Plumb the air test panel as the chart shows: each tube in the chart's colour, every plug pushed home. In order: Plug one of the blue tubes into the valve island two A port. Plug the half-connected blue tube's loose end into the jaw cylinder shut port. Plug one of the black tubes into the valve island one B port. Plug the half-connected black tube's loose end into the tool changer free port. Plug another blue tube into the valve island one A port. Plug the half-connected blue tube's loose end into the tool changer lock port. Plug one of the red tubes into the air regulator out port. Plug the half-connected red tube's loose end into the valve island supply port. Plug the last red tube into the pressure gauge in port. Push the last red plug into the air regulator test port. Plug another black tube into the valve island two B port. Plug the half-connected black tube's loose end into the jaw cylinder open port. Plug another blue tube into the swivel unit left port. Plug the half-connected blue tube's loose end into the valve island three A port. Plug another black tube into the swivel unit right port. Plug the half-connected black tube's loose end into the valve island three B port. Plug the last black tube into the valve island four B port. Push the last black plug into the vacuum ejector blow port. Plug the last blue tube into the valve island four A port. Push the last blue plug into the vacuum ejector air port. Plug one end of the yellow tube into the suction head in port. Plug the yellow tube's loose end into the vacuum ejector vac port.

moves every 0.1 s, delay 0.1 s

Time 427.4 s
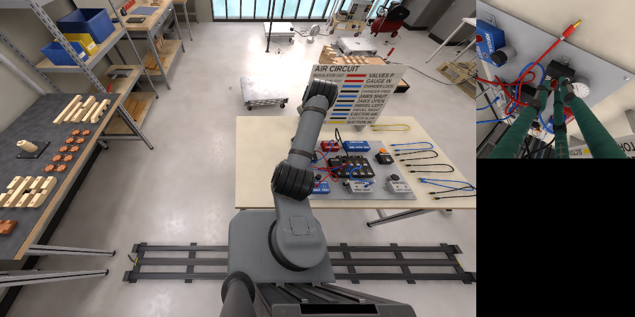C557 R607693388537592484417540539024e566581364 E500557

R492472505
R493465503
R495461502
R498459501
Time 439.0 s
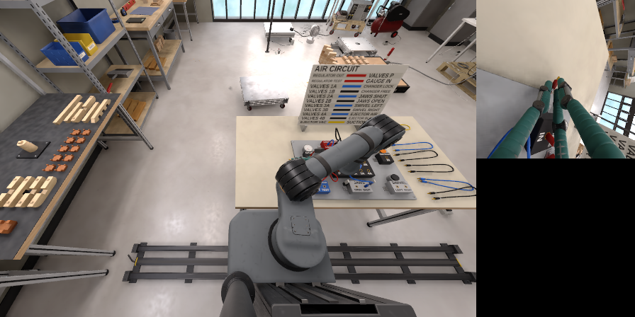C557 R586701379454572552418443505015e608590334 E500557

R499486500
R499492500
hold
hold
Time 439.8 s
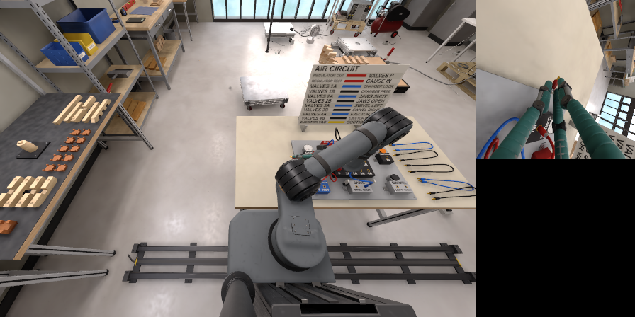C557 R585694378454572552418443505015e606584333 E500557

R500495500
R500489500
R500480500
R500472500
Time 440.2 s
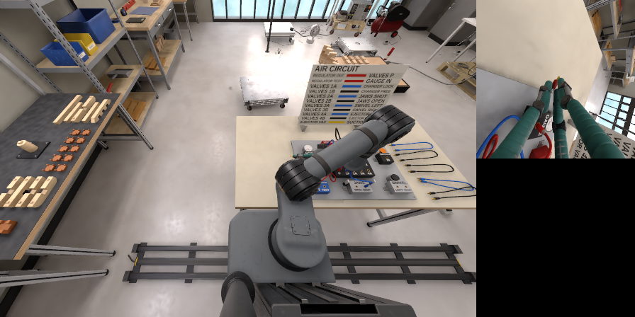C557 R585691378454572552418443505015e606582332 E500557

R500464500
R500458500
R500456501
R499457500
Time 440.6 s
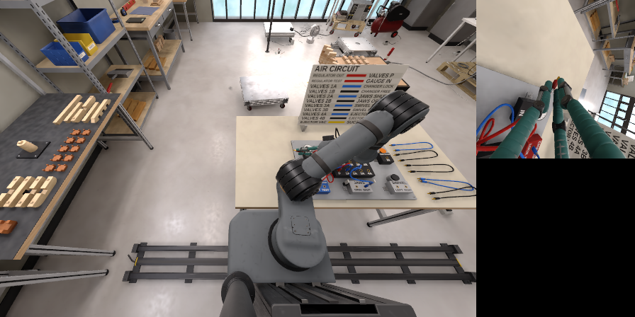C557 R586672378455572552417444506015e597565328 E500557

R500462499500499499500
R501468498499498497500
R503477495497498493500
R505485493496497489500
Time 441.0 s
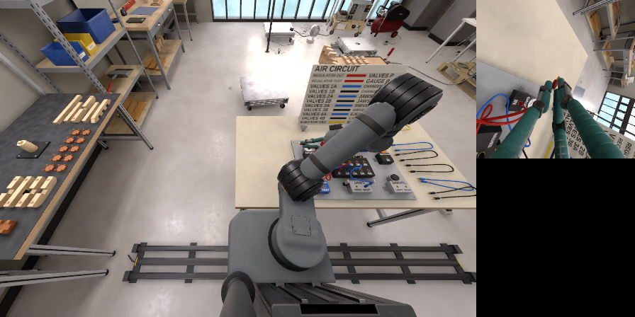C557 R586658377458576550414449505015e587554324 E500557

R505493491495496486500
R505499490494496485500
R506500489494496484500
R507500489494496483500
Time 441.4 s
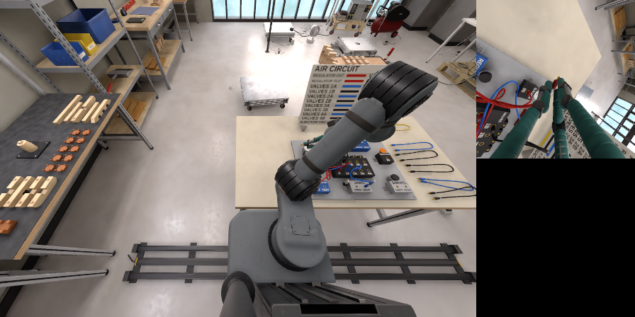C557 R588656373471586543406467503015e578549322 E500557

R507501488493496482500
R506501488493496482500
R506501489493496483500
R507501489493496483500
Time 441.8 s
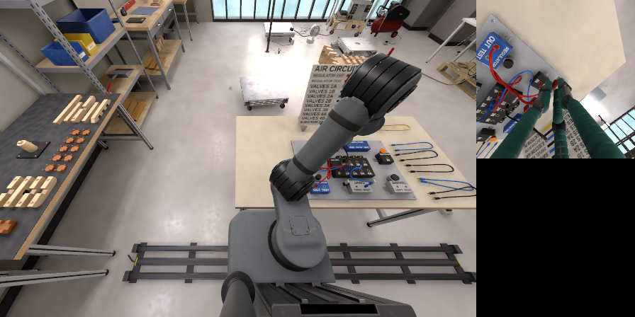C557 R592656368495594533400495499015e563544319 E500557

R508501488493496483500
R507501487493496483500
R507501487493496483500
R507501488494496482500
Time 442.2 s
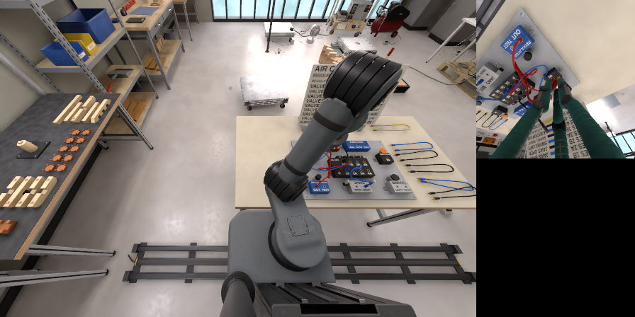C557 R594657363514596525402517493015e555542318 E500557

R507502489494496483500
R506501489495496484500
R508500487496493486500
R510499485497491488500
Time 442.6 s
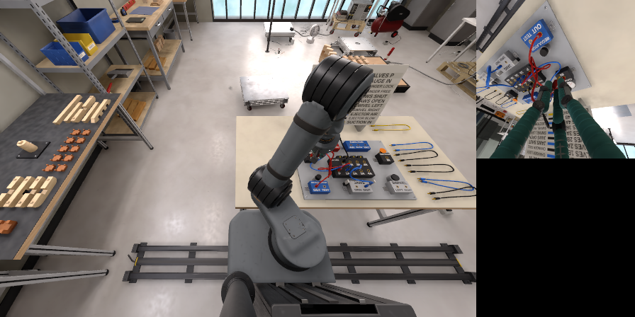C557 R597658359535591521409538484015e545544318 E500557

R511499484498488491500
R512500484499485494500
R511501485500483496500
R511501486501483496500
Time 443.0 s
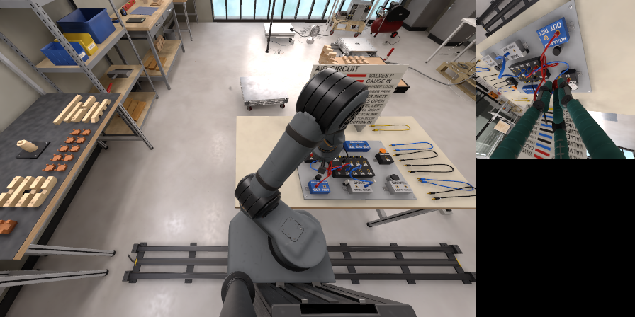C557 R602657353540587528420548465015e542547312 E500557

R510500486501482497500
R510500485501482497500
R511501487501482497500
R511501486501483497500
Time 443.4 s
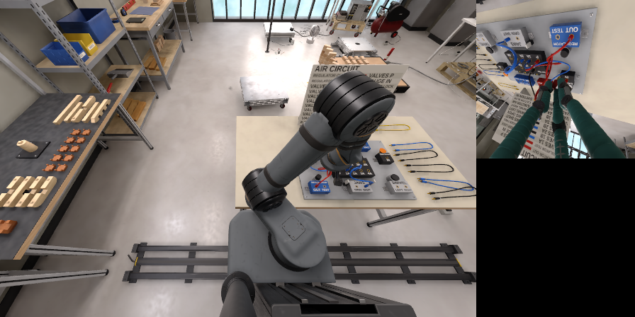C557 R606657346536585540434553446015e548545307 E500557

R510501486501483497500
R510501487501482497500
R511500487501482497500
R512500487501482497500
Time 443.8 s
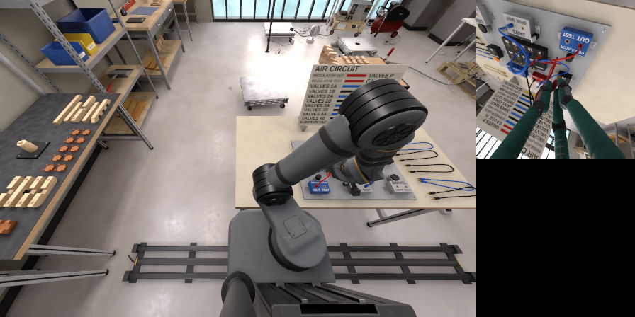C557 R610658341527583549454556431015e559546303 E500557

R511501487501483497500
R511503487502484497500
R509509489501486497500
R507517492501489498500
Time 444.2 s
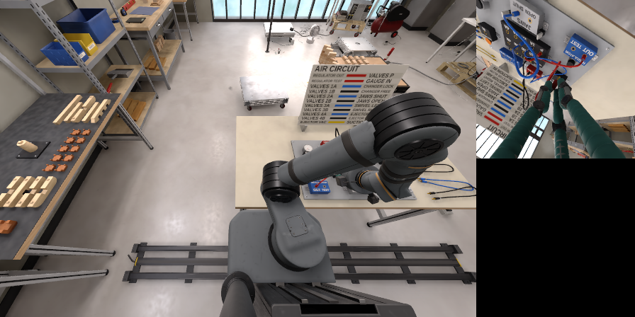C557 R615659335517581556475559423015e570549298 E500557

R504526495501494499500
R502533497500497499500
R501536499
R501536499
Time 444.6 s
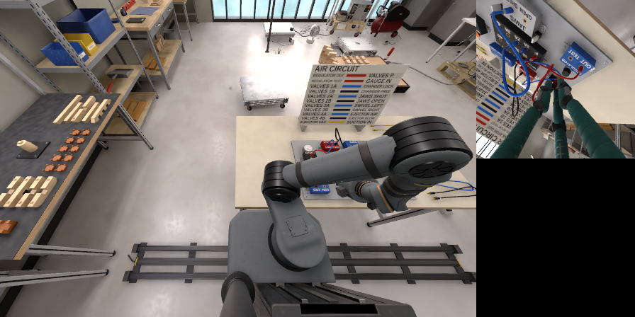C557 R616671333513580559483560422015e581557294 E500557

R500532499
R500525500
R500517500
R500510500
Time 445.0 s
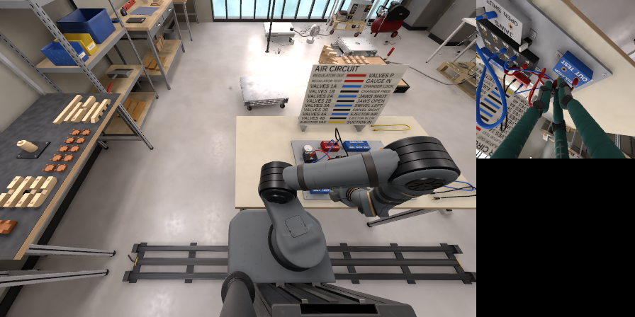C557 R617685333513580559483560422015e589569292 E500557

R500505500
hold
hold
hold
hold
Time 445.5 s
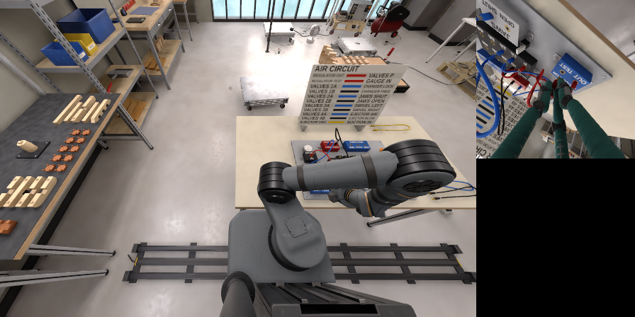C557 R617686333513580558483560422015e589570292 E500557

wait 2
R500502499501499500500
R501505499
R501508499502499501500
R501510499
R500510501
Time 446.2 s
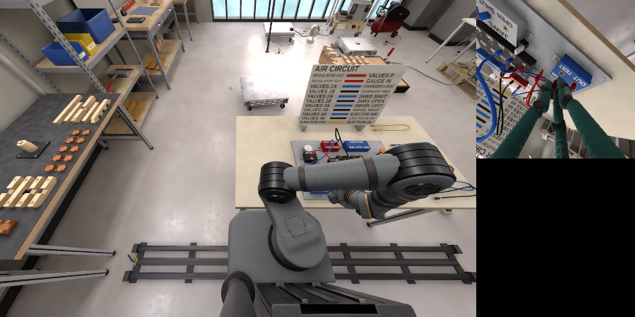C557 R617688333512579560484561423015e592574290 E500557

R500508502
R500506502
R500505501
R500504501501500500500
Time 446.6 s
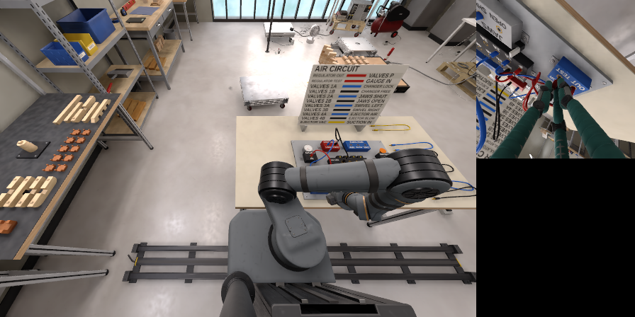C557 R617691333512579560484561423015e593576291 E500557

R500503500
hold
hold
hold
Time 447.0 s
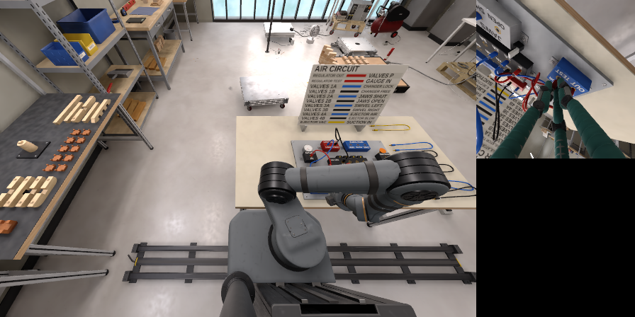C557 R617692333512578561484562423015e594578290 E500557

hold
R500502501
R500503501
R500503501
R500504501
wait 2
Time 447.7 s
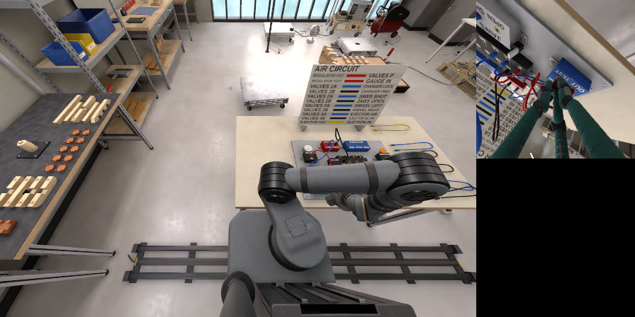C557 R617693333512578561484562423015e594578290 E500557

hold
hold
R500501501499500500500
R500501500498500500500
R500501500497500501500
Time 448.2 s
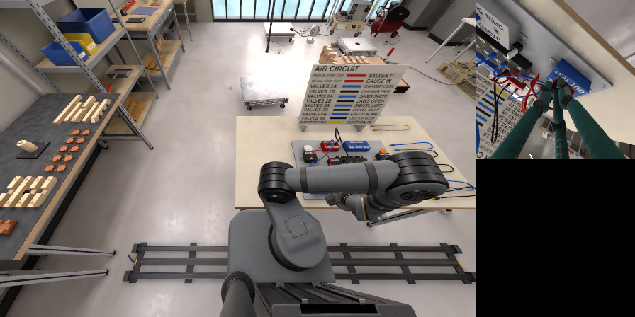C557 R617693333512579560484561423015e594578291 E500557

R500500500494500502500
R500500500490500502500
R500500500487500503500
R500500500487500503500
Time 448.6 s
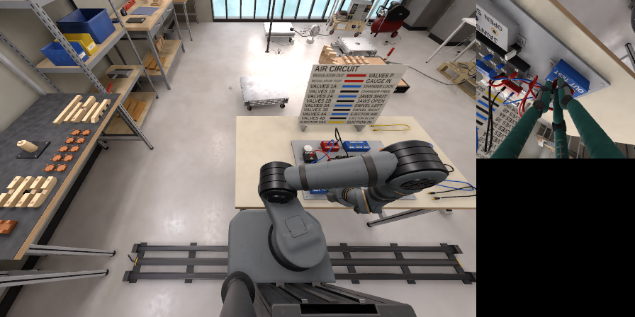C557 R617693333510585551483552417015e593575295 E500557

R500500500491500502500
R500502500496500501500
R499504499500500500500
R499506499503500499500
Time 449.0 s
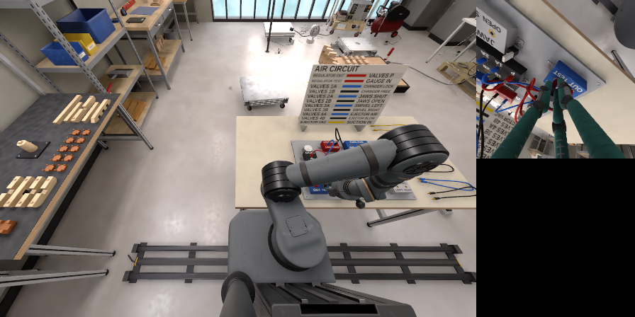C557 R617693334508590543482543412015e593571302 E500557

R499509500
R499510501
R498510501
R498508501
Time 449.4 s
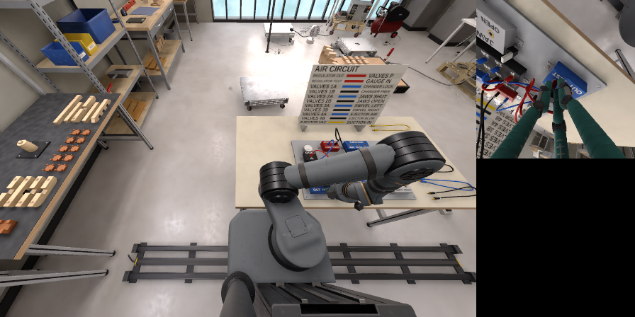C557 R617695334509589545483546413015e593573300 E500557

hold
hold
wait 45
R499504500
R500501500499500501510
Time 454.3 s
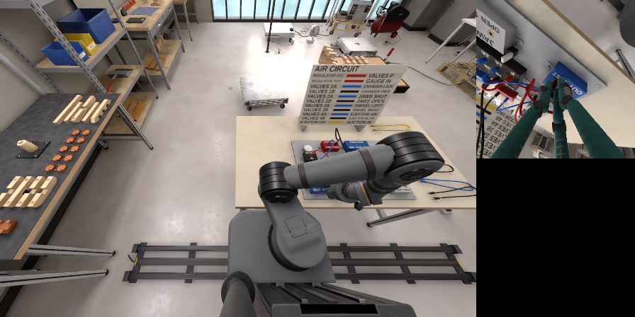C557 R617695334509589545483546413015e593573300 E500557

R500500500499500501509
hold
hold
hold
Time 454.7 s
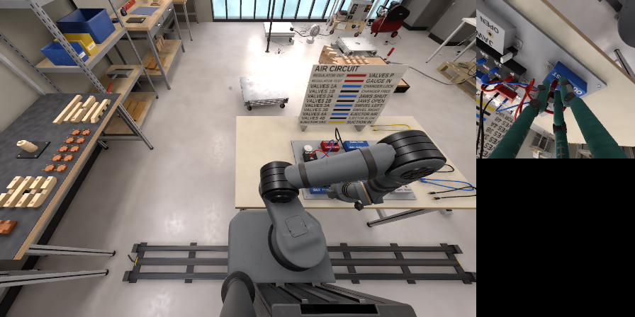C557 R617695333508589545482545413024e593573300 E500557

R500499499
R499496498
R499492495
R499487493
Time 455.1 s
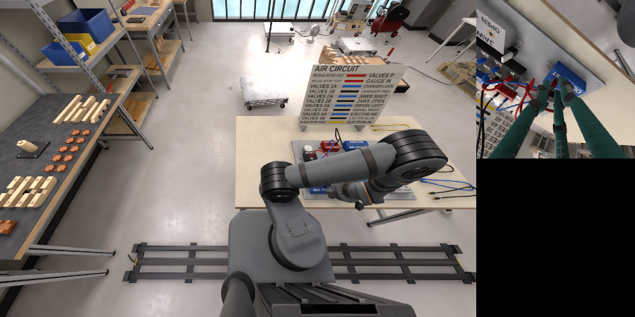C557 R617693333508589544483545413024e592572300 E500557

R498481492
R498475492
R498469493
R498464495
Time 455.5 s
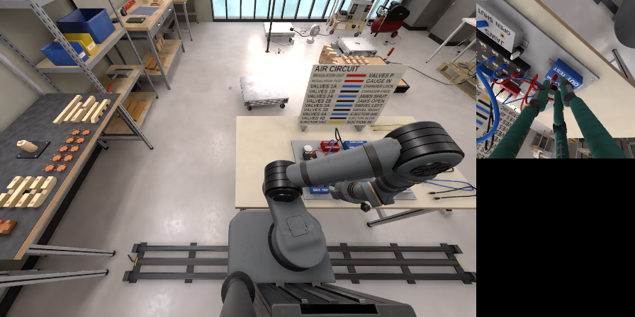C557 R616684329509589544482545413024e590564298 E500557

R499461498
R500459500
R500459500
R500459501
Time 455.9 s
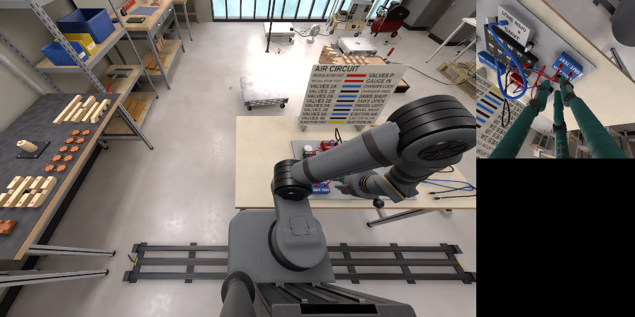C557 R616666328509589544482545412024e581550298 E500557

R500458501
R500458501
R500458500
R500459500
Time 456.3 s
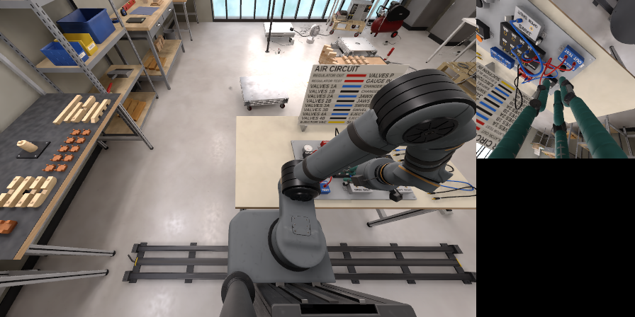C557 R616645328509589544482545412024e565540301 E500557

R500464500
R500470501
R501479501
R501487501
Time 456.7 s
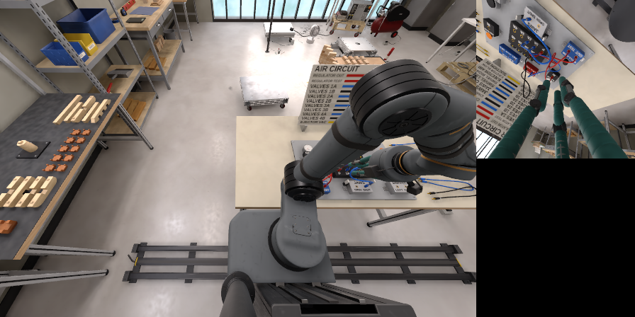C557 R615632328509589544482545412024e557539302 E500557

R500494501
hold
hold
hold
B500497500
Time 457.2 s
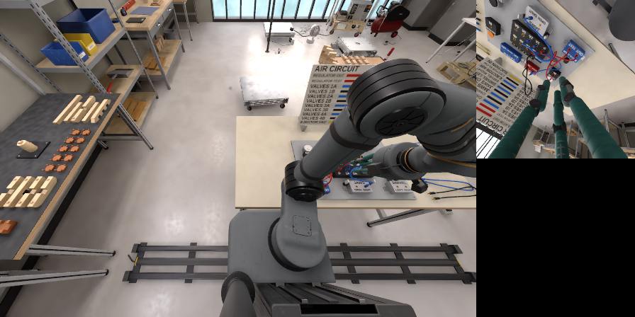C557 R615631328508589544482545412024e557539302 E500557

B500492500
R501500500 B500486500
B500480500
B500474500
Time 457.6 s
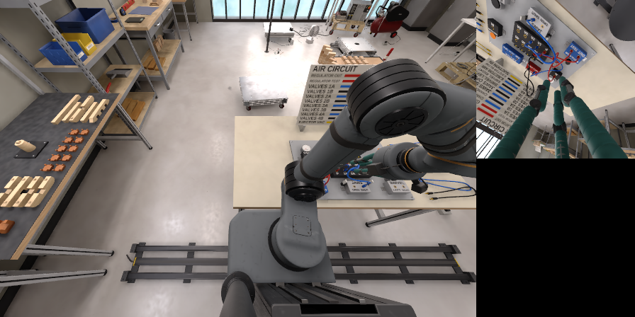C557 R616631328509589544482545413024e556539302 E500557

B500469500
B500464500
B500459500
B499454500
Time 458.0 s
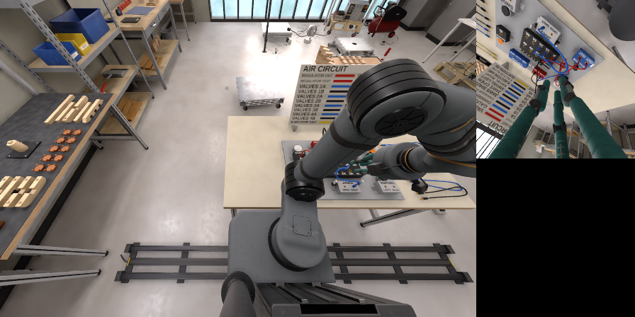C557 R616631328509589544483545413024e555539302 E500557

B499449500
B500445500
B500442500
B500439500
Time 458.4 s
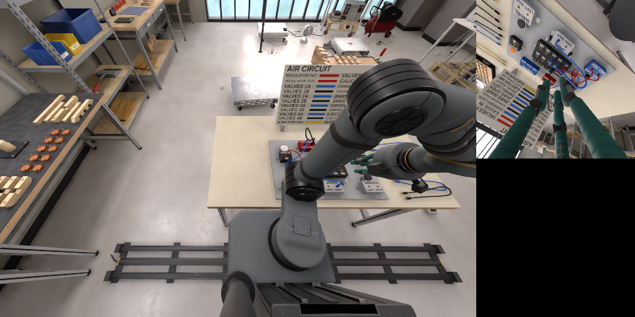C557 R615631328508589544483545413024e554539302 E500557

B500435500
B500432500
B499431500
B499429500
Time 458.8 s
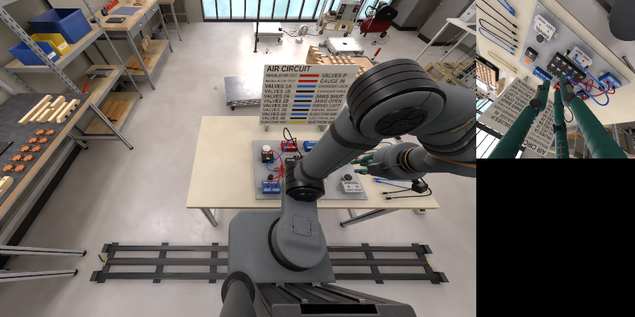C557 R615631328508589544482545413024e557539302 E500557

B500428500
B500427500
B500426500
B500426500
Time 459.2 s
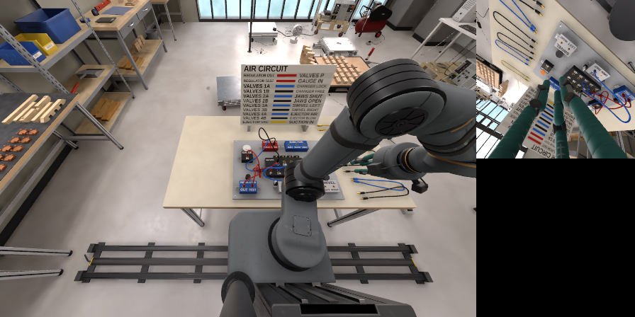C557 R615631328508589544483545413024e553539302 E500557

B499427500
B499428500
B500430501
B500431501
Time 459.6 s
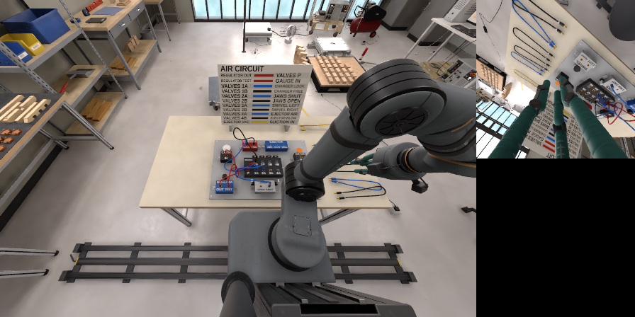C557 R615631328508589544482545413024e553539302 E500557

B500434500
B500437500
B499440500
B499443500
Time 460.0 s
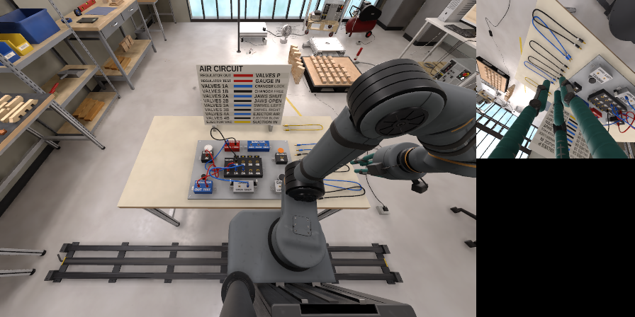C557 R615631328508589544482545413024e553539302 E500557

B500447500
B500452500
B500456500
B500461500
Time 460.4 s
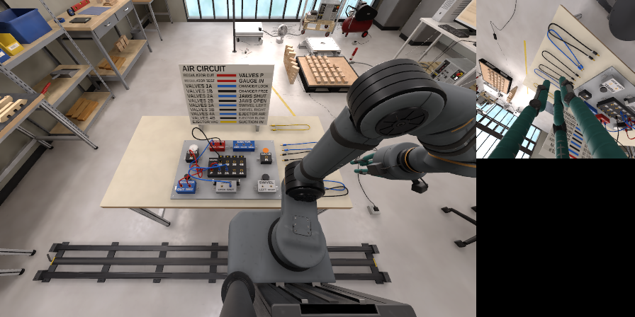C557 R615631328508589544482545413024e554539302 E500557

B500466500
B500472500
B499477500
B499482500
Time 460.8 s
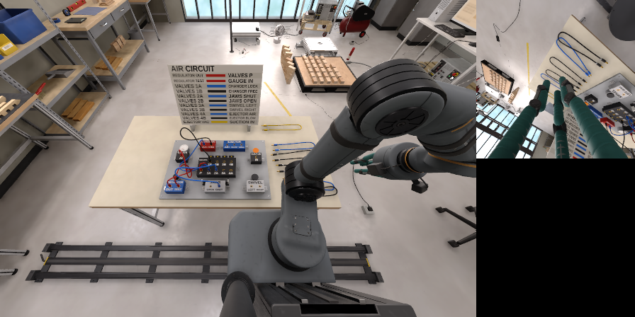C557 R615631328508589544482545412024e555539302 E500557

B500488500
B501494500
hold
hold
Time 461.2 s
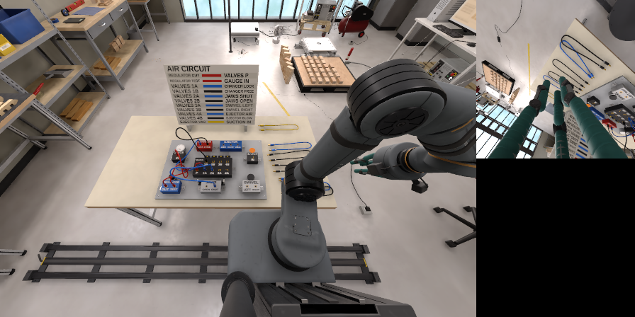C557 R615631328508589544482545413024e557539302 E500557

hold
hold
hold
hold
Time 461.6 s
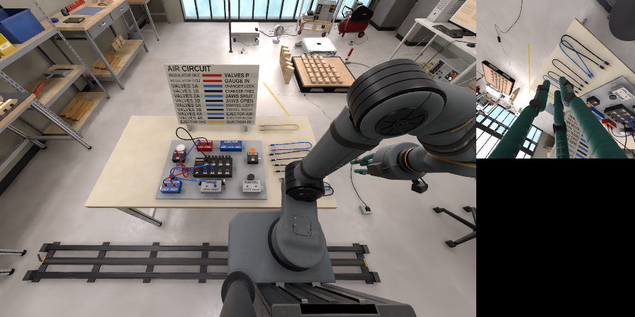C557 R615631328508589544482545413024e557539302 E500557

hold
hold
R498501502499501501500
R495502505497503503500
